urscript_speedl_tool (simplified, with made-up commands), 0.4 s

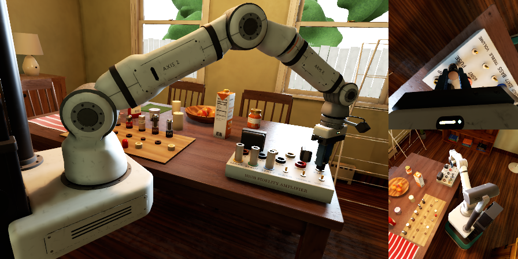R 440 315 679, 0 100 0, -86 0 -52, 25. Base. Camera 400, 2 32 95, 100 -6 0

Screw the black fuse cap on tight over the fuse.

speedl(in_tool([-0.001, 0.002, 0.001, 0.00, 0.00, 0.32]), a=5)
rq_move(255)
set_base([0.000, 0.000, 0.000])
